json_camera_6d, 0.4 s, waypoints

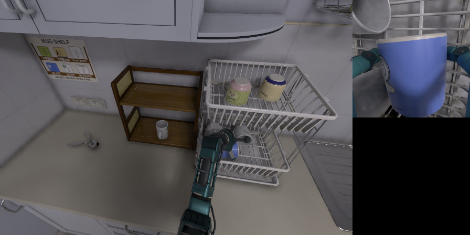R 243 151 792, 31 46 83, -58 79 -22, 94, tips 0 -54 152, 50 29 152, -47 27 152. Base. Head -1 41. Camera 725, 0 -75 -66
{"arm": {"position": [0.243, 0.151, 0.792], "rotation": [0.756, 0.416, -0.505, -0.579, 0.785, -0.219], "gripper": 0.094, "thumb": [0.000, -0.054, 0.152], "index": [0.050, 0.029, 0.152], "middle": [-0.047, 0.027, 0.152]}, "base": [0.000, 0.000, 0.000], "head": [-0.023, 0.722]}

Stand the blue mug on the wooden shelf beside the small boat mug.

{"arm": {"position": [0.243, 0.143, 0.785], "rotation": [0.756, 0.416, -0.505, -0.579, 0.786, -0.219], "gripper": 0.074, "thumb": [0.000, -0.024, 0.146], "index": [0.007, 0.003, 0.139], "middle": [-0.011, 0.007, 0.143]}, "base": [0.000, 0.000, 0.000], "head": [-0.022, 0.722]}
